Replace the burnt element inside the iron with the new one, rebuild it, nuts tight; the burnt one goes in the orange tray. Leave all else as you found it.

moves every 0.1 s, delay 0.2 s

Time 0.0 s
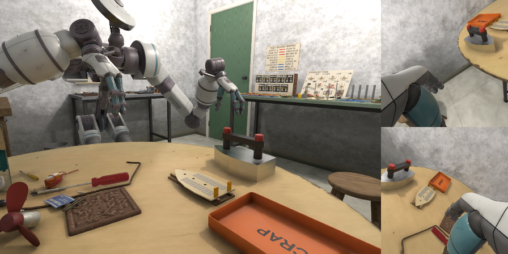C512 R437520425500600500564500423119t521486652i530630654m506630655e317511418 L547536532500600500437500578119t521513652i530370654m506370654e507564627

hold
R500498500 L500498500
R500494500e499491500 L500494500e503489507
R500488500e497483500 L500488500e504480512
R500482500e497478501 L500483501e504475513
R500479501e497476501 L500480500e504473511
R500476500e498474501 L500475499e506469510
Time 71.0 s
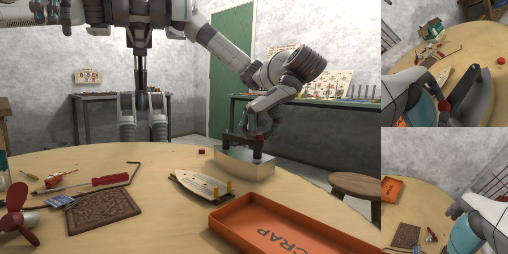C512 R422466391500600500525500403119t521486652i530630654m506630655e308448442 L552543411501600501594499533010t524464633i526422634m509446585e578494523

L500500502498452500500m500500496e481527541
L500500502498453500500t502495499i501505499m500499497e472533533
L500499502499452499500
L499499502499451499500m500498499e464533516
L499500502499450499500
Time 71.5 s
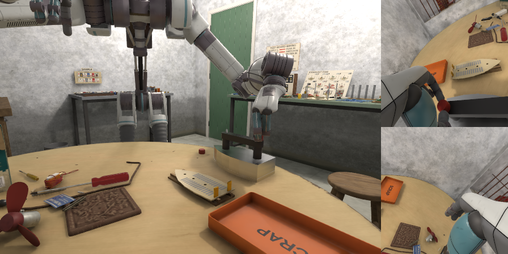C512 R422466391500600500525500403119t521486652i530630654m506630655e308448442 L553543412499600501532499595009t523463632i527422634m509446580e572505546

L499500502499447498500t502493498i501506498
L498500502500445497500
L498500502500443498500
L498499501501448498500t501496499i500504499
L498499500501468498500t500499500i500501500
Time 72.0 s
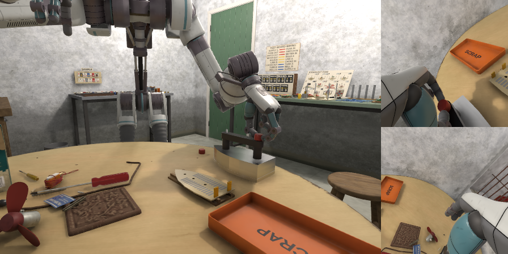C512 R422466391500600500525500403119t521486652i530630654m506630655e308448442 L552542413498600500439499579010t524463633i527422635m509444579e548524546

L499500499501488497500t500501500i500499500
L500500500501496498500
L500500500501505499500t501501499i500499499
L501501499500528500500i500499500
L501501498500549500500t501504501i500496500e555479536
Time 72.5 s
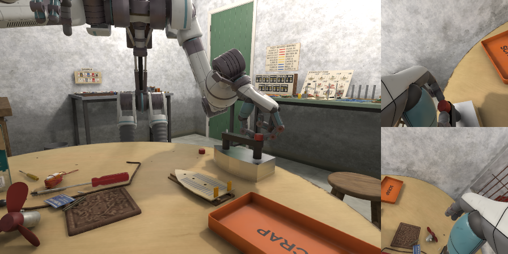C512 R422466391500600500525500403119t521486652i530630654m506630655e308448442 L552542414499600500413500550012t523465633i527420635m509444579e531530535

L502499499500557501500t500505501i500495500
L502498499499557502500t500504500m500500501
L501499499499554502500t500501500i499498500m500501506
L500499498499551502500m500500507e549462503
L500499497500549503500t500499500m500500507
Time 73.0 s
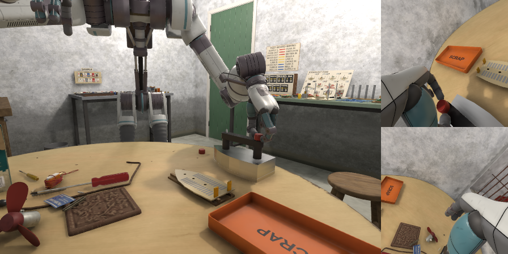C512 R422466391500600500525500403119t521486652i530630654m506630655e308448442 L552543413502600501486499599020t524470633i526415635m509444579e557518548

L500499498500548503500m500500507e529472481
L500498498500547503500m500501506
L499499498500548502500m500501505
L499498498500549502500t500499500i500501500
L498499498501553502500t500496500i500504500e498487447
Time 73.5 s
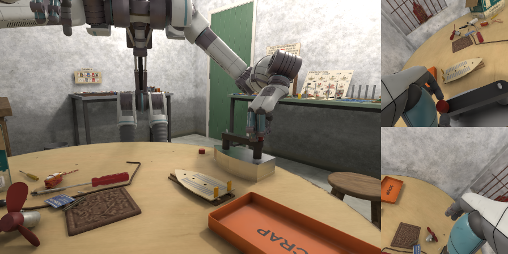C512 R422466391500600500525500403119t521486652i530630654m506630655e308448442 L552543412501600500569499572019t524469633i526415635m509445591e576501541

L497499498501556501500t500492500i501508500
L498498498501540501500t500489500i501510500
L499498499501518500500t500500499i500501499
L499499500501506500500t500500498i500501498m500500497
L500499501501501500500t501497497i501503497m500501496
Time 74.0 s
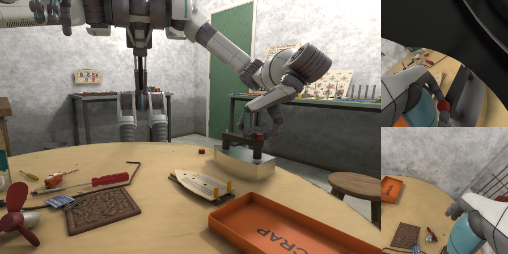C512 R422466390500600500525500403119t521486652i530630654m506630655e308448442 L551542411500600499600500497010t524463634i526421636m509446593e576494518

L501499500501481500500
L502500500500457499500m500500496
L502500502500447500500t500496499i500504499m500500496
L501499503499448500500t500495499m500500496
L501499502498451500500i501505499m500500496e493517547
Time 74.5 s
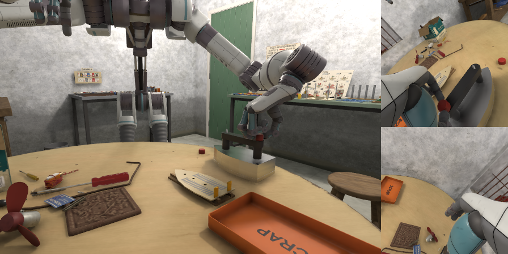C512 R422466391500600500525500403119t521486652i530630654m506630655e308448442 L552542411501600501594499534010t524464632i526421634m509446587e577496524

L500500502498452500500m500500496e477530540
L500500502499452500500t502494498i501506498m500500496e470533532
L500500502499451499500
L500500502499451498500m500499498e461533515
L499500503499450498500
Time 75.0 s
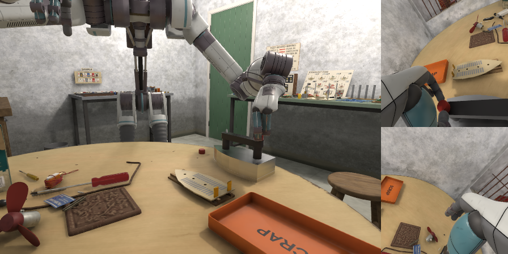C512 R422466391500600500525500403119t521486652i530630654m506630655e308448442 L552542412499600501530499595009t523463633i526421635m509446581e570507545

L499500502499447498500
L498500502500445498500m500499499
L498499502500443498500
L498499501501450498500
L498499500501472498500
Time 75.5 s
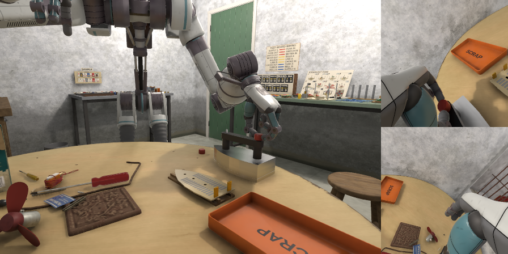C512 R422466391500600500525500403119t521486652i530630654m506630655e308448442 L552542413498600500438499578010t524463633i526421635m509445579e544525545

L499499500501491498500
hold
hold
L500500500500499499500t501497499i501503499
L500500500500498499500t500499500i500501500
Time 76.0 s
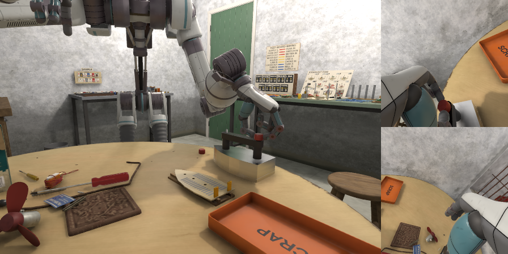C512 R422466391500600500525500403119t521486652i530630654m506630655e308448442 L552542414499600500414499551010t524463633i526421635m509444579e529531535

L500500500500498499500t500501500i500499500
L500500500500502499500
L501501499500523500500t500501500i500499500
L501501498501546501500t500501500i500499500e552483534
L502500499500555501500t500505501i499496500
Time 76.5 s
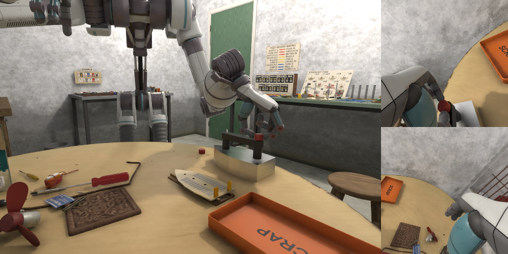C512 R421466391500600500525500403119t521486652i530630654m506630655e308448442 L552542413501600500416501555012t523465633i526420635m509444579e528531535

L502499499499555502500t500505500
L501500499499553502500t500503500m500500501
L500498498499551502500m500501507
L500499498499549503500m500500507e545464495
L501499497500548503500t501499500m500500507
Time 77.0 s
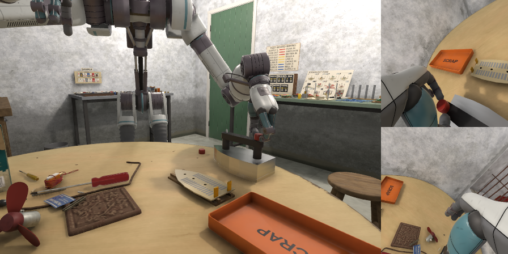C512 R422466391500600500525500403119t521486652i530630654m506630655e308448442 L552543413503600501499499600019t523470633i525416635m509444579e559517549

L501499497500548502500m500500507e523475474
L500498497500549502500i500499500m500501506
L498499498501551502500i500501500m500501505
L498499498501554502500t500496500i501504500
L498499498501557502500t500493500i501508500
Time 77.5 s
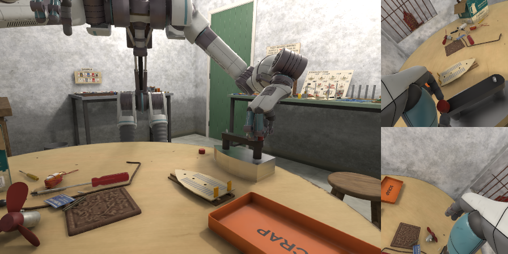C512 R422466391500600500525500403119t521486652i530630654m506630655e308448442 L552542412502600499579499562018t524469633i525415635m509446591e576501539

L499499499501544501500t500490500i501505500
L499498499501522501500t500494500i500501500
L500499501501507500500t500502499i500502499m500500499
L499499501501502500500t500501497i501505497m500500496
L500500500501486500500t500499497i501507497
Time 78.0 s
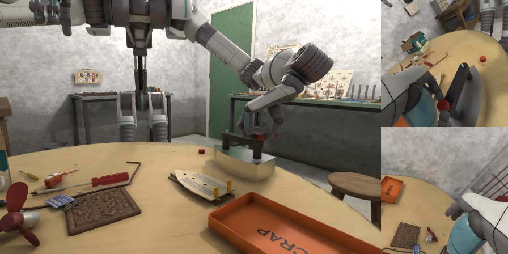C512 R422466391500600500525500403119t521486652i530630654m506630655e308448442 L551542411499600499600501495010t525463634i526419636m509446593e576494517

L501500499500462499500t500497498i501505497m500500496e502514537
L503500501500448499500t500494499i500505499m500500496
L503499502499446500500m500500496
L502499502498448500500i501505499m500500496e494518550
L501500501498449500500m500500496e477531542
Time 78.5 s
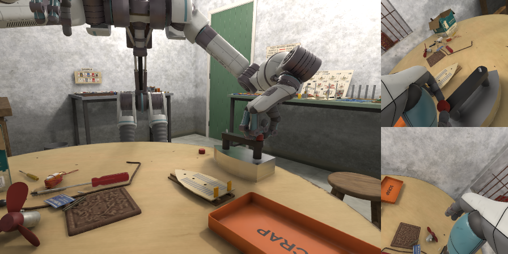C512 R422466391500600500525500403119t521486652i530630654m506630655e308448442 L552542412501600501587499548010t524464633i526422635m509446587e576498528

L501501502499450500500i501506498m500500496e468535533
L501500502499450499500
L501500502499450499500m500499497e459532514
L500500502499449499500
L500500502500448498500
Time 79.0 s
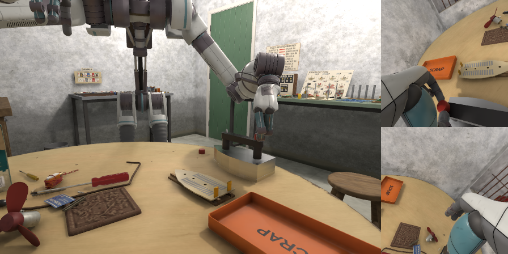C512 R421466391500600500525500403119t521486652i530630654m506630655e308448442 L552542412500600501512499599010t524464633i526422635m509446581e565512547

L500500502500446498500
L499500502500443498500
L499500502501449497500t501497499i501503499
L499500501501470497500t500499500i500501500
L499500500501489498500t500501500i500499500
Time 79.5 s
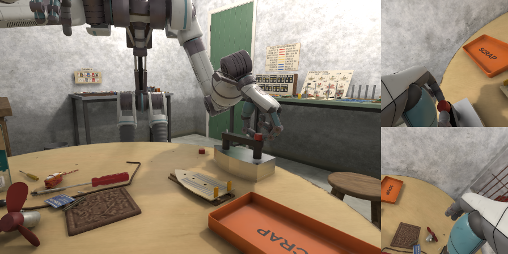C512 R421466391500600500525500403119t521486652i530630654m506630655e308448442 L552542413498600499423499564010t524464633i526422635m509445579e535529541

L500500501501497499500
L501500500501507499500t500501500i500499500
L501501499501531499500t500501500i500499500
L501501499500550500500t500504500i499496500
L502499499499556501500t500505500i499496500
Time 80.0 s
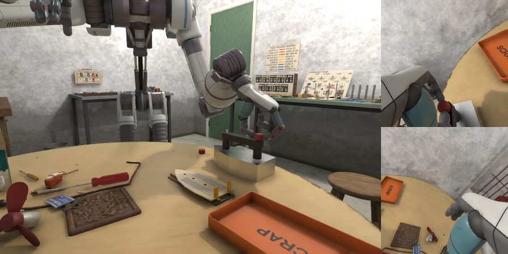C512 R422466391500600500525500403119t521486652i530630654m506630655e308448442 L552542413501600500419500558013t524466633i526420635m509445579e527531535

L502499499499555502500t500503500i499496500m500501504
L501499498500553502500t501500500m500501508
L500499498500552503500t500499500m500502509
L500498498499551503500m500500508e545464491
L500498498499550503500m500499506
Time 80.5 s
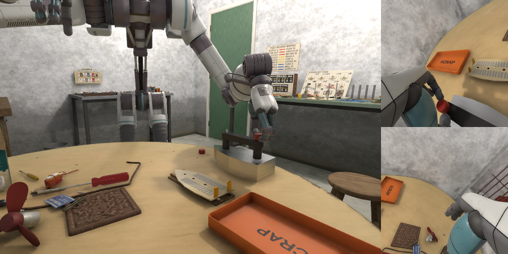C512 R422466391500600500525500403119t521486652i530630654m506630655e308448442 L552542413503600501506499600018t524469633i525415636m509446585e558517548

L500499498500550503500e522476469
L500499498500551502500
L498499497501552502500t500498500i500503500
L498498497501555502500t500494500i501506500
L498498498501553502500t500491500i501509500
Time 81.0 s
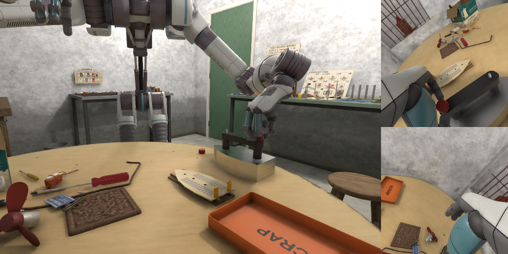C512 R422466391500600500525500403119t521486652i530630654m506630655e308448442 L552543412501600499584499554018t524469633i525415636m509445592e575502536

L498498499501533501500t500490500i501505500
Lt500503499i500501499
Lt500502498i500502497m500500498
Lt501499497i501505496m500501496
hold
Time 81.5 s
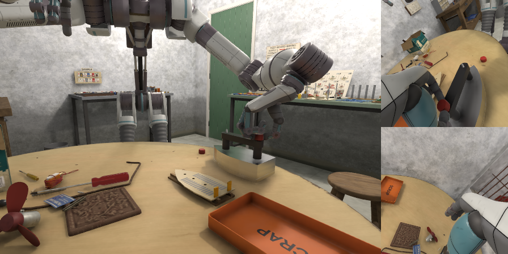C512 R422466391500600500525500403119t521486652i530630654m506630655e308448442 L551542411500600499600500497011t524464634i526420636m509445592e575495517

Lt501495499i501506498m500500496
L501499500500485500500i501506498m500500496
L501500500500462500500i501507498m500500496
L502500501500449500500t500495499m500500496e500518551
L503499502499447500500m500500496
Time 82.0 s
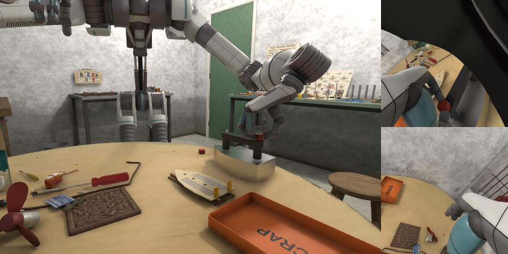C512 R422466390500600500525500403119t521486652i530630654m506630655e308448442 L551542411500600500599500514010t525464632i526422635m509446586e575495519

L502500502499449500500i501506498m500500496
L501500502499451500500e489518541
L501500502499452500500m500499497
L500500502498452499500e473527524
L500500502499452499500
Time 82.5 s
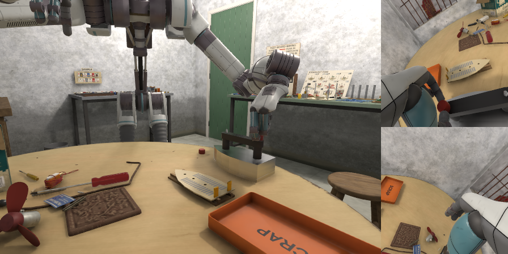C512 R422466391500600500525500403119t521486652i530630654m506630655e308448442 L552542412499600501546499589010t524464633i526422635m509446581e573504542

L500500502499450499500e452536503
L499500502500447498500
L499500502500445498500
L499500501500443498500
L498500501501450497500t500497499i500503499
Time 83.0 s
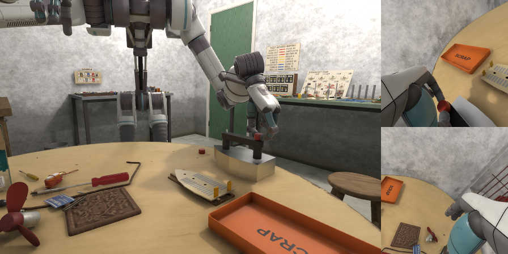C512 R422466391500600500525500403119t521486652i530630654m506630655e308448442 L552542413498600500455499589010t524464633i526423635m509445579e552521547

L499500501501471497500t500499500i500501500
L499500500501489498500t500501500i500499500
L500500500501496499500
L501500500501507499500t501501500i500499500
L501501499501531499500t501501500i500499500e536489524
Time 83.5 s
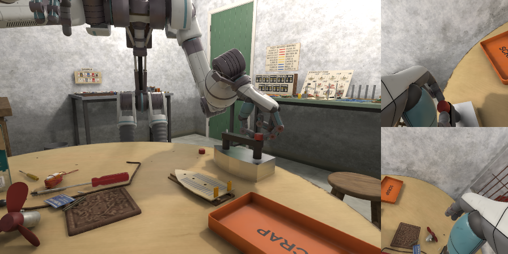C512 R422466391500600500525500403119t521486652i530630654m506630655e308448442 L552542413500600499413500549012t523465633i526422636m509445579e529531536

L501501499501550500500t501505500i500496500
L501500499500556501500t500506499i499493499m500501506
L501499499499555502500t500504500i499495500m500502509
L500499499499553503500t500499500m500502509
L500499498499551503500m500500508
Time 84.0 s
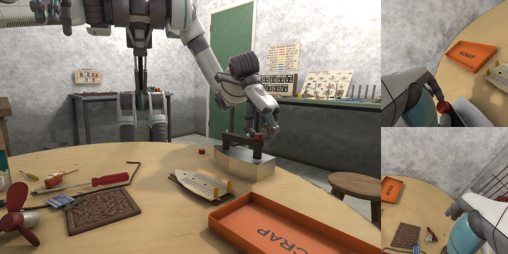C512 R422466391500600500525500403119t521486652i530630654m506630655e308448442 L552542413502600501467500594020t524471633i526416635m509446582e549523546

L500499498500549502500e540466491
L501499498500548502500
L500499498500548503500m499499502e520478471
L500498498500548503500
L498499498500549502500i500502500
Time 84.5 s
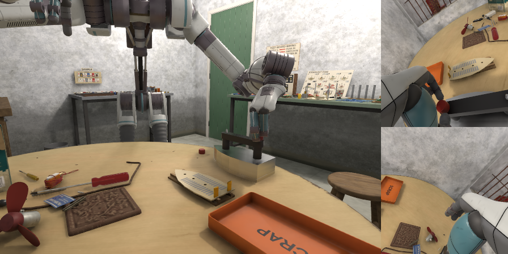C512 R422466391500600500525500403119t521486652i530630654m506630655e308448442 L552542412502600500556499583018t524469633i525415636m509446592e574504544

L498499498501553501500t500496500i501505500
L497499498501556501500t500493500i501508500
L498498498501540501500t500490500i501505500
L499498499501518501500t500492500
L500499501501506500500t500502499i500502498m500500499
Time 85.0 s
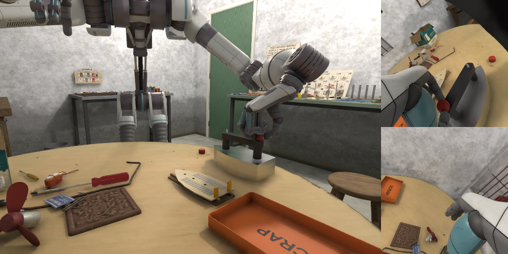C512 R422466391499600500525500403119t521486652i530630654m506630655e308448442 L551542411500600499600500503011t524464633i526420636m508446593e576495521

L499499501501501500500t500501498i501505497m501500496
L500500500501482500500t500499497i501507496
L502500500500458500500i501506498m500500496
L503499502500446500500t501494498i501506498m500500496e503516555
L502498503499446500500m500500496
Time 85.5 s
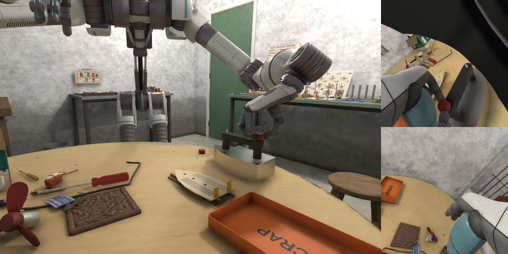C512 R421466391500600500525500403119t521486652i530630654m506630655e308448442 L551542411500600501599500513010t524464632i526422634m509446589e576494518

L501499502498448500500i501506498m500500496e490521548
L501499502498450500500m500500496e475532540
L500499502499450499500m500500496e468534532
L500499502499450499500m500500496
L500499502498450499500e459533513
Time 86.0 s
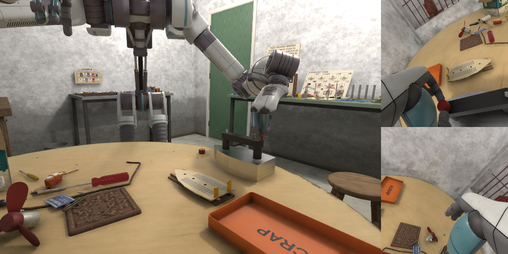C512 R422466391500600500525500403119t521486652i530630654m506630655e308448442 L552542412499600501544499590010t524464633i526422635m509445583e572505543

L499499502499449498500m500499498
L499499502500447498500
L498499502500445498500
L498499501500443498500
L498498501500454497500
